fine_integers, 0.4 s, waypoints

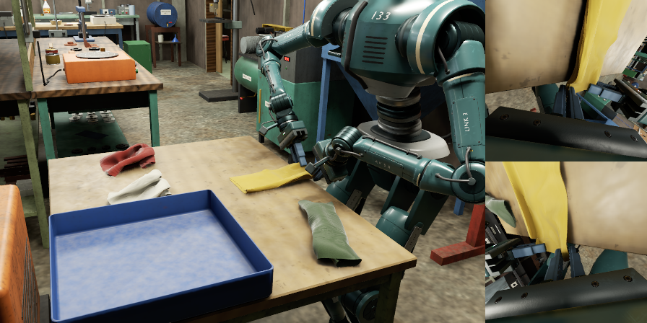R 208 -114 15, -1 67 -74, 0 -74 -67, 14. L 207 -26 12, -7 -68 -73, 7 -73 68, 4. Base. Camera 873 958 518, -37 -85 -37, -92 40 2
20766,-11438,1524,-24039,-29,139,1367,20737,-2597,1248,23890,449,-1163,429,0,0,0

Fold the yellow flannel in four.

20697,-11446,1565,-24038,-52,77,1055,20781,-2289,1035,24019,461,-1173,567,18,0,0
